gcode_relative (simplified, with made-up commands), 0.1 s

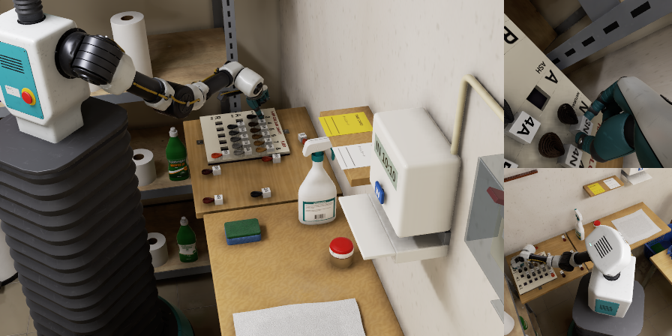R 662 -222 856, 22 -19 -96, 77 64 5, 7, tips 14 33 124, 15 65 125, 7 45 63, -10 43 56, -22 42 51. Base. Camera -1058 -1338 2092, 67 46 -58, 53 -85 -5

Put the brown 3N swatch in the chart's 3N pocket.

G91 G1 X0.1 Y0.2 Z-1.1 A0.0 B0.0 C0.0 S0.0
